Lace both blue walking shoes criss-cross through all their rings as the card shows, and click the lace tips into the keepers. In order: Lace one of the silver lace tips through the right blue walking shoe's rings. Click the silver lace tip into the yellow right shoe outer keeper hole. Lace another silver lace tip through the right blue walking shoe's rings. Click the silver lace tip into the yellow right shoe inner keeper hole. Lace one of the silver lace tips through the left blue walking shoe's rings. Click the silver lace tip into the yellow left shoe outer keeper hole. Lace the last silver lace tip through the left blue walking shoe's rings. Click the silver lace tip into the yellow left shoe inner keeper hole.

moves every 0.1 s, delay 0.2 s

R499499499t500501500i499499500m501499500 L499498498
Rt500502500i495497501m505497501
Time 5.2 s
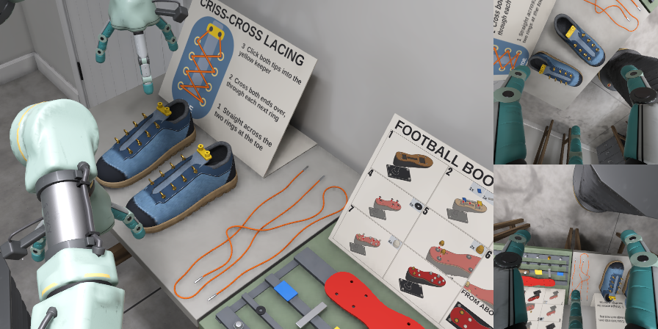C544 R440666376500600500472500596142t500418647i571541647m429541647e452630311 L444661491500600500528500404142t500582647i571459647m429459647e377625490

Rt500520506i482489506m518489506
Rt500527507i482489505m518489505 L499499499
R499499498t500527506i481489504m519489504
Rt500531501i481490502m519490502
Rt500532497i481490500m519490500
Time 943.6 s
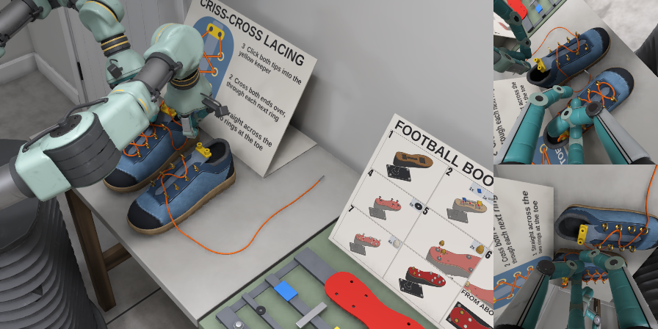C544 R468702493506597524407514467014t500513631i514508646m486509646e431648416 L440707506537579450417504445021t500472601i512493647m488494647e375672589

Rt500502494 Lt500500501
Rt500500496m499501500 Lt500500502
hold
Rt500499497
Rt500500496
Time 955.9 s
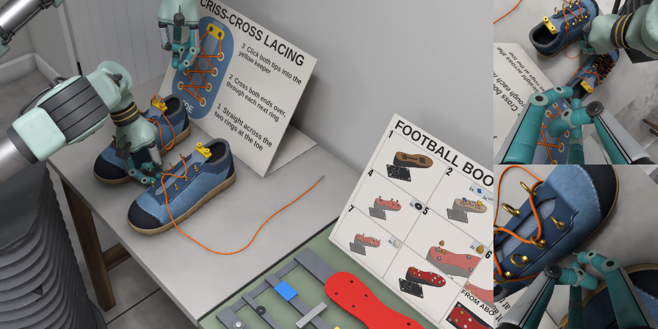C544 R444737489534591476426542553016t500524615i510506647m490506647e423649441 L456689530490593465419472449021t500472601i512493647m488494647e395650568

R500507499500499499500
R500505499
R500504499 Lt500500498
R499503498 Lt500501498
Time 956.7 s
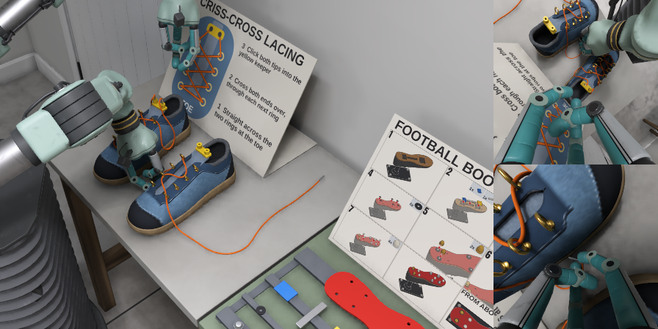C544 R445742488536590475426544551016t500524615i510506647m490506647e424652442 L456689530490593465419472449021t500472600i512493647m488494647e395650568

Rm500501500
Ri501502500m500502500 Lt500499502
Ri501503500m499503500 Lt500500501
Ri492498496m508497496
Ri488495494m511495494 Lt500500498
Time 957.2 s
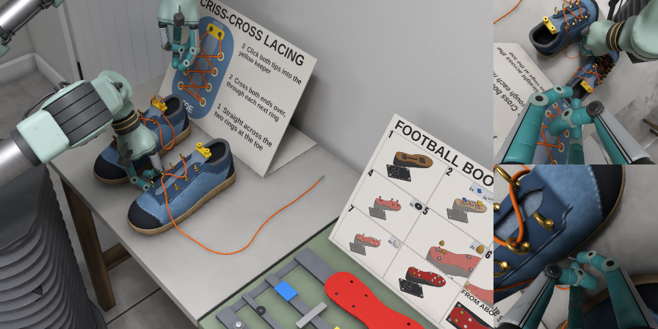C544 R445742488536590475426544551015t500524615i510505646m490505646e424653442 L456689530490593465419472449021t500471602i512493647m488494647e395650568

Lt500500498
Rt500500498
Ri492498496
Lt500500501
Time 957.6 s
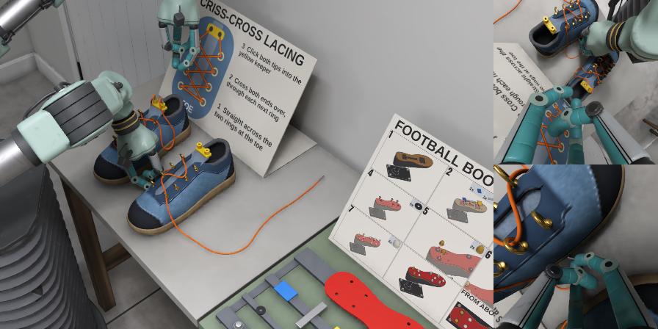C544 R444742489536590475426543551009t500524615i506503644m494503644e424653442 L456689530490593465419472449021t500472601i512493647m488494647e395650568

Rm508498496
Rt500500501 Lt500500502
hold
hold
hold
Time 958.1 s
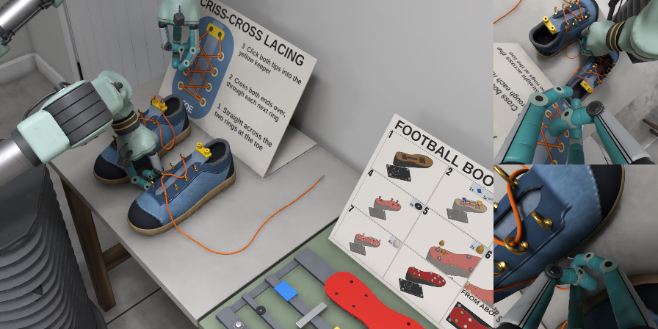C544 R445742488536590475426543551009t500524613i506503644m494503644e424653442 L456689530490593465419472449021t500471602i512493647m488494647e395650568

Lt500500498
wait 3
Rt500500499i494496497m506496497
Ri491494495m509495496 Lt500500501
Rt500500501i488493493m512493494 Lt500500502
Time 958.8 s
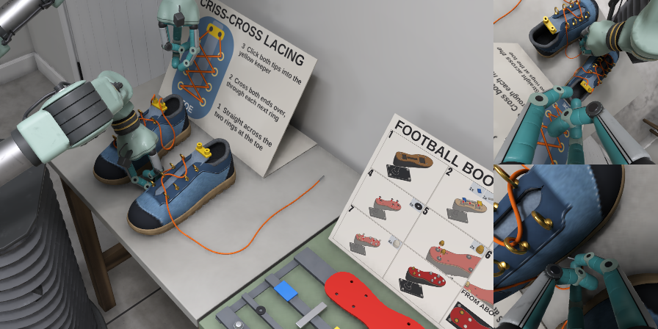C544 R445742488536590475426543551009t500524614i506504644m494503644e424653442 L456689530490593465419472449021t500472601i512493647m488494647e395650568

Rt500500501i486493491m514493492
Rt500500498i483494489m516495490
Ri482497489m516498490
Lt500500498
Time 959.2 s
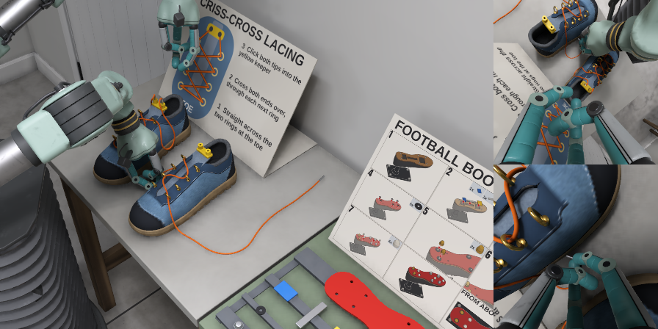C544 R445742488536590475426543551007t500524614i506500644m495500644e424653442 L456689530490593465419472449021t500471602i512493647m488494647e395650568

hold
hold
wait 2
R499497499 Lt500500501
R498496500 Lt500500502
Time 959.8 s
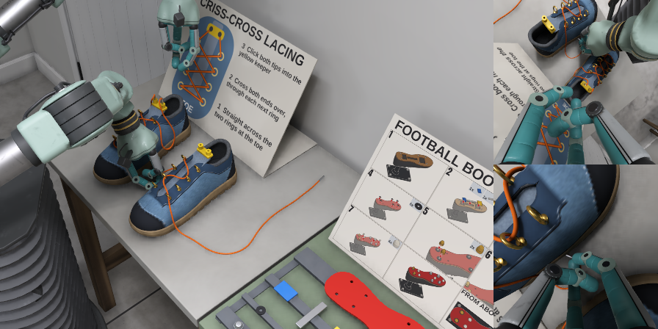C544 R445742488536590475426544551007t500524611i505499644m495499644e424653442 L456689530490593465419472449021t500472601i512493647m488494647e395650568

R497491501
R497487502
R497482502
R498477501 Lt500500498
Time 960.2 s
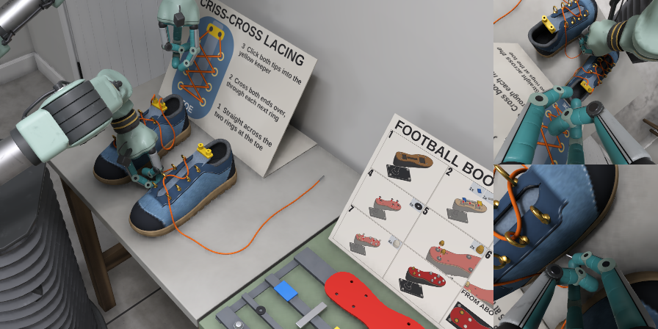C544 R444741489536590475426544551007t500524611i505499644m495499644e423652442 L456689530490593465419472449021t500472603i512493647m488494647e395650568

R499472500501499500500
R501467499502498501500
R502465498505493502500
R504464498508488504500
